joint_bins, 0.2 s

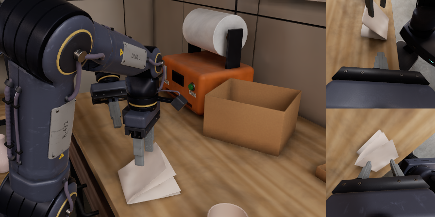R joints -2 -10 -10 119 -23 70 -92, 294 -318 974, 0 0 -100, -100 -4 0, 55. L joints -32 60 6 56 20 87 75, 419 -185 974, -52 -42 -74, -63 78 0, 0. Torso joints 444. Camera -334 -585 1383, 87 30 -40, 33 -94 0

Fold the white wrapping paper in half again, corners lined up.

121 126 132 135 128 125 112 128 128 128 128 128 128 128 128 0 128
